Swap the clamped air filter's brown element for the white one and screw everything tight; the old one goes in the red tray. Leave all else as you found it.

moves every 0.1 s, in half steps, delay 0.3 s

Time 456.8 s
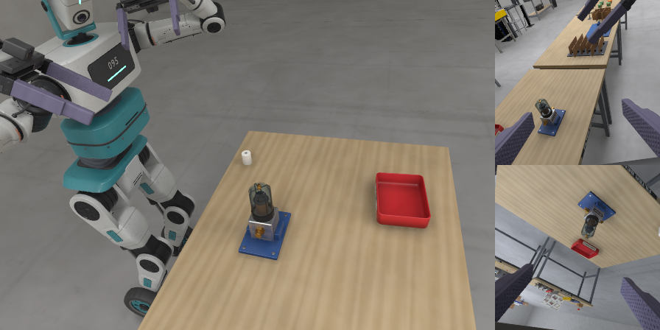C539 R426572390579561501484520597128e335592366 L432571470513551415401512492128e460590566

hold
B504500494
B515500479
B529499462
R505504496 B538498450
L505502496 B539498448
R497500499 B533499455
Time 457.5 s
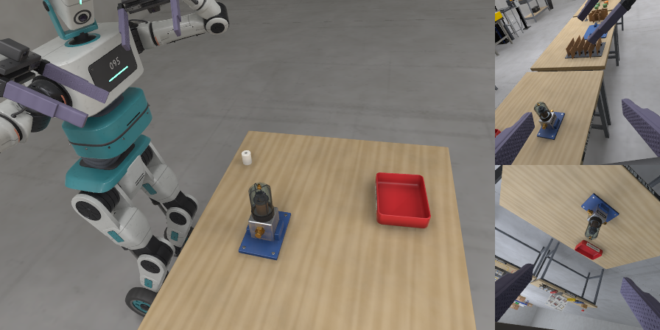C539 R424572384579561495490520597128e332592366 L435571464508551414401513498128e469590558

B522499470
B510500487
R499498503 B511500492
B524500484
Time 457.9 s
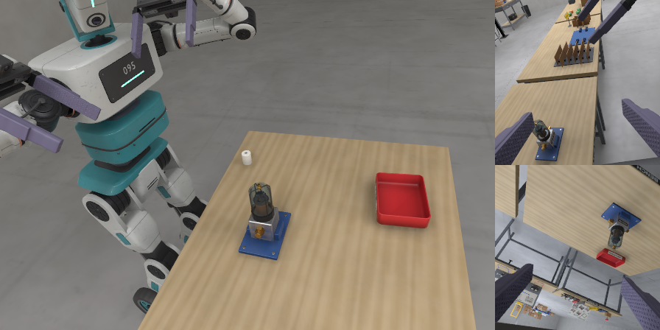C539 R422572370578561485503520598128e328592365 L444571448496551414401512512128e490590537

B538499474
B544499471
B538499475
B523499485
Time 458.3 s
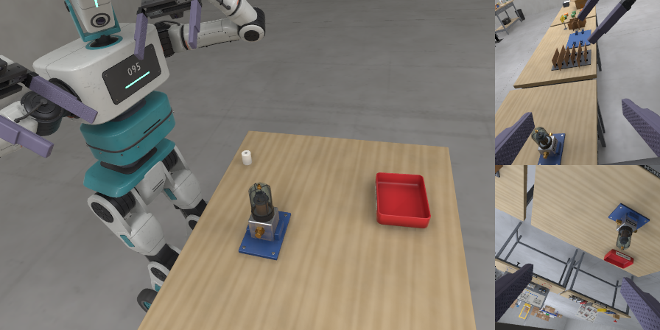C539 R424572364577561481508520598128e330592363 L450571441492551414402512517128e500589527

hold
hold
hold
hold
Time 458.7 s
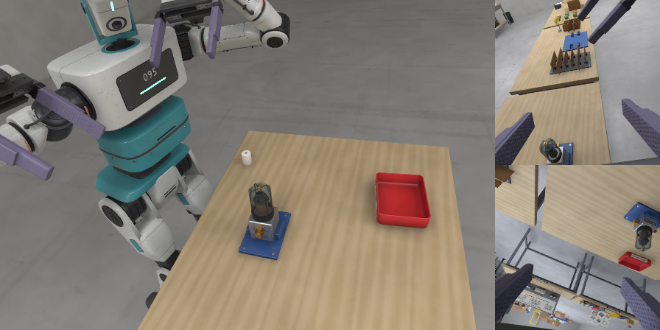C539 R428572355576561477513520597128e334592360 L457571431487551415403512522128e512590514

hold
hold
hold
R500500500500500500462 L526508489503492501500
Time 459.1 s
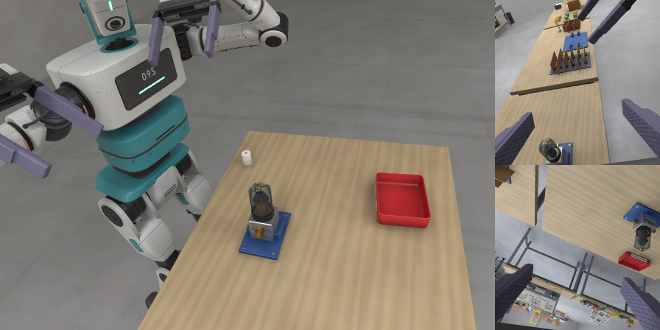C539 R428572356576561477513520597128e333592361 L457571432487551415403512522128e511590515

L553516477506482504500
L575528471510474507500
L586538471510470507462
L587548475510468507500
L586556482511466506500
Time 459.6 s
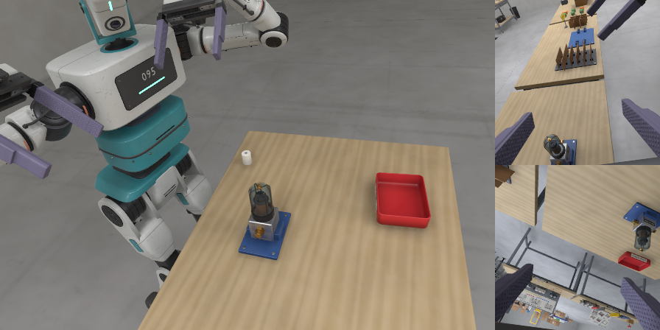C539 R428572356576561477513520597128e333592360 L464573428494554416401510513128e512591516

L579564491512466508500
L574572500512466508500
L568578511511466506500
L557582521511466506500
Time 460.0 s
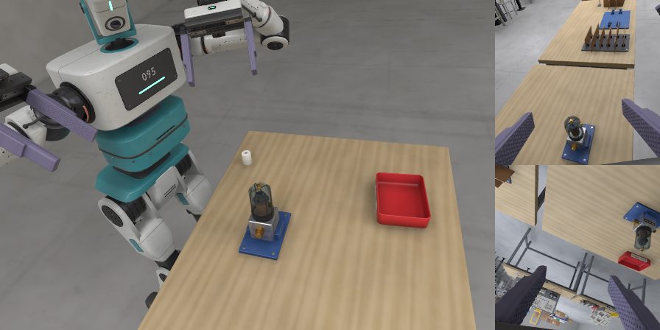C539 R428572356576561477513520597090e333592360 L484585423511561422401504489118e512595519

L549586531511466506500
L542588541511468506500
L533586551511468506500
L523582558510470507500
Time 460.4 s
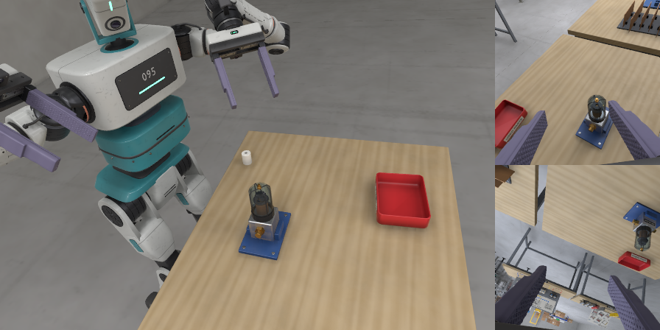C539 R428572356576561477513520597090e333592360 L498603427527569432407501463090e513601525

L513564549509476505500
L506544534506484504500
L504522518503492503500
L501506506503498501500
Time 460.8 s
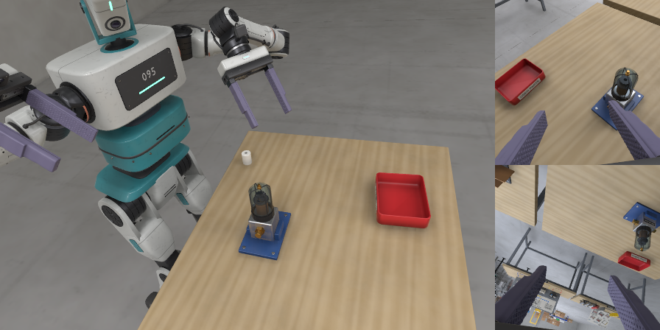C539 R428572356576561477513520597090e333592360 L504622438538575445418500443090e512608532

hold
hold
hold
R502502499502500499500
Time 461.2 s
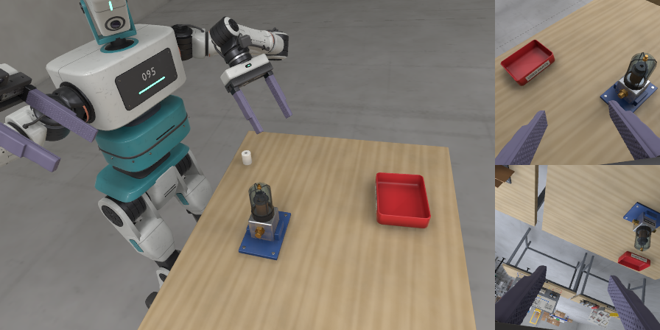C539 R428572356576561477513520597090e333592360 L505626441540576449421500438090e512609533

R504504498506500499500
R507508497511502500500
R512514497517502499500
R518518496523502497500e521524488
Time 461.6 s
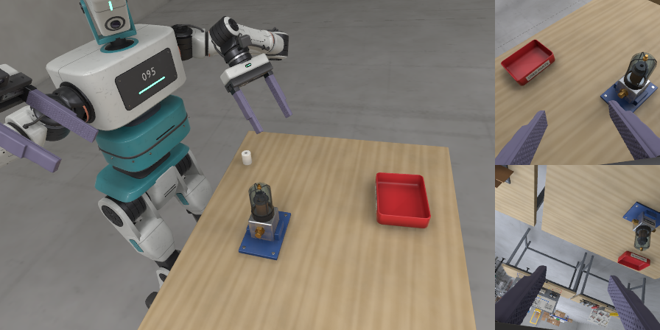C539 R428573356576561479513518598090e334592360 L505626441540577449421500438090e512609533

R524524496529502496500e532528484 Le499506498
R530530500532502499500e536526482 L500502500
R537532504536502502500e540522482
R543534509540502502500e543526483
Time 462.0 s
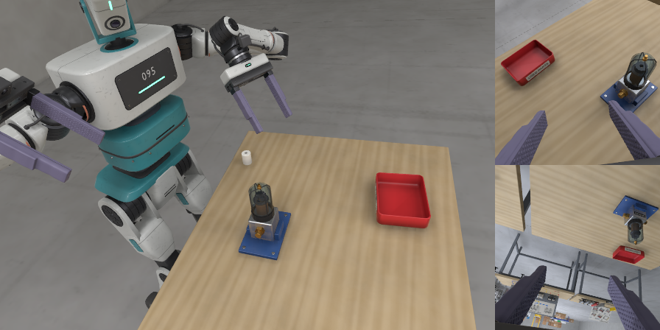C539 R432577355577563488515501599090e338596358 L505626441540577449421500439090e512609533

R550536515544500505500e549526483
R557538521543500509500e560520482
R566540530542500512500e565516484
R571542541540500517500e571512486
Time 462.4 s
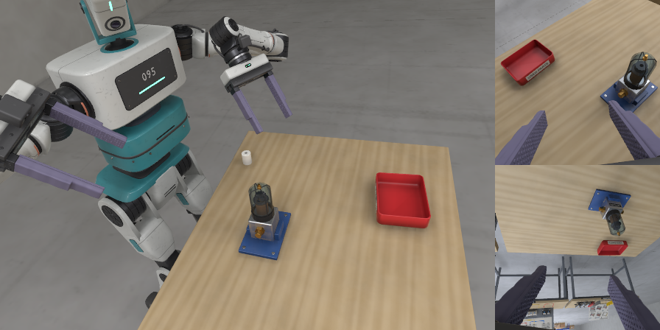C539 R441585357575565508516471594090e348602354 L505626441540577449421500439090e512610533

R572540549540500522500e576506488
R575538557535500526500e584496492
R574540564531500530500e583490496
R570540570525500533500e583480500
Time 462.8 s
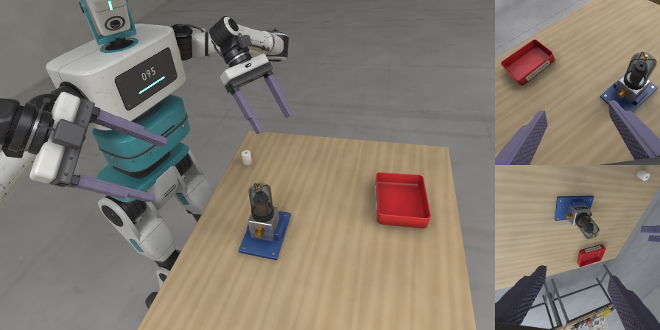C539 R457594366566569530522444580090e364604351 L505626441540577449421500439090e512610533

R565540572520502535500e581476506
R557538571512506536500e584468511
R551538567505508537500e579458516 Le499500498
R544540561499510538500e573452522 Le499502498
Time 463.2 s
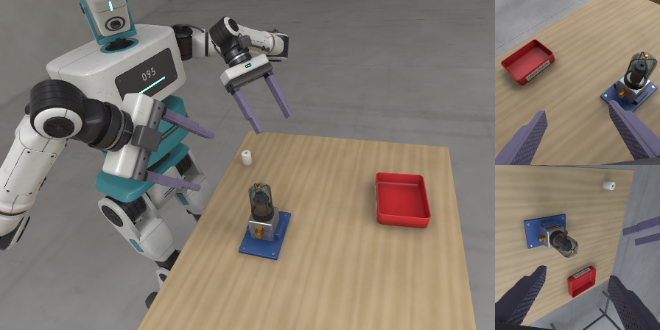C539 R473603381547576545538437568090e384600351 L505626441540577449421500438090e512610533

R538538551495514537500e566450526
R532534543489516535500e561450530
R525532533483518531500e554444533
R520528522479520527500e546444534
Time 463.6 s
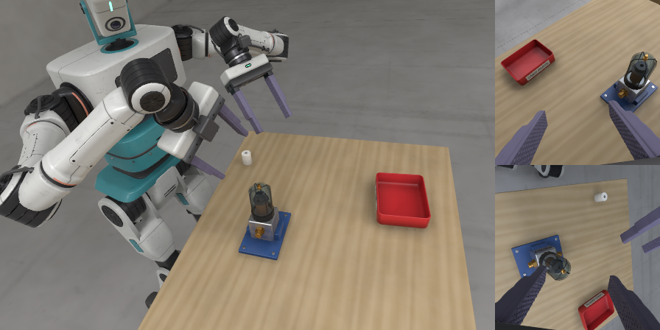C539 R483611395526587542560451563090e401590356 L505626441540577449421500438090e512610532

R517524510477522523500e542450536
R516518502478522520500e538456536
R513512494479520516500e531458535
R509508492479520512500e523460532
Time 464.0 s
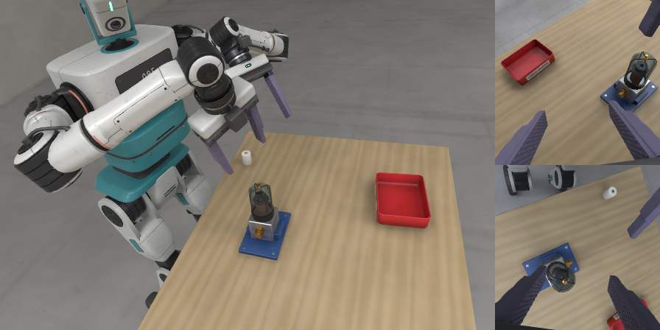C539 R488618400510596526578476558090e412578364 L505626441540577449421500438090e512610532

R508504488480518509500e517464530
R506500489484516507500e516470526
R504500489485512505500e512478521
R504500489488508503500e506484515
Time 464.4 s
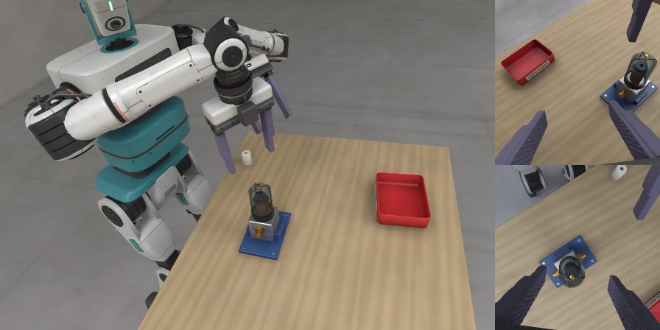C539 R490620398502600509588494547090e418569372 L505626441540577449421500439090e512610533

R502498495494506501500e504488509
hold
R500500500
R502500499500500500500
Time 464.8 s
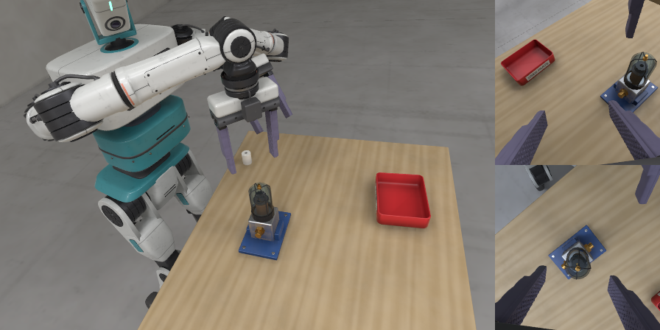C539 R491620396500600500591500541090e420565375 L505626441540577449421500439090e512610533

hold
hold
R500514500500518500500
R499536498500544500500
R501558497500570500500
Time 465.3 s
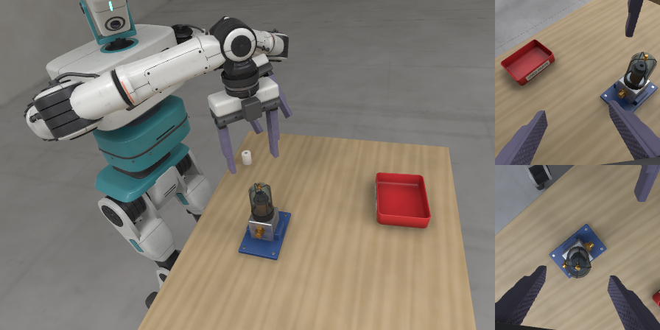C539 R491620396500600500591500540090e420565375 L505626441540577449421500439090e512610533

R503574497500592500500
R503582497500604500500
R503582497500606500500
R504576498500598500500
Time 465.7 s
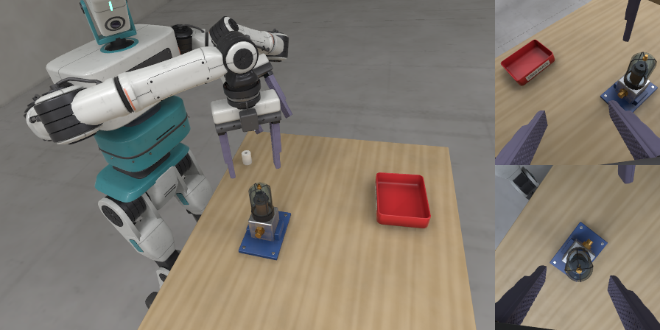C539 R491629396500600500600500501090e420568373 L505626441540577449421500439090e512610533

R502566499500586500500
R500552500500560500500
R500534500500530500460
R500518500500510500460
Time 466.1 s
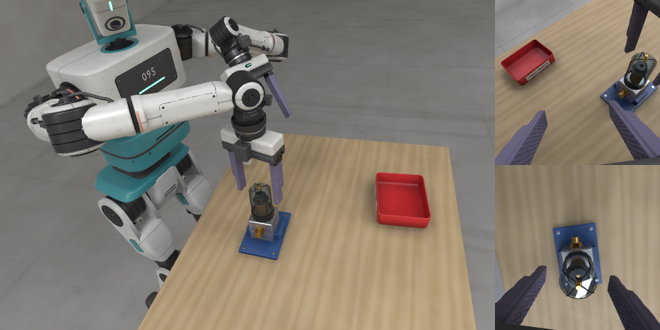C539 R492647395500600500572500431090e421573372 L505626441540577449421500439090e512610533

R500506500500502500460
R500500500500500500460
R500498500500500500478
hold
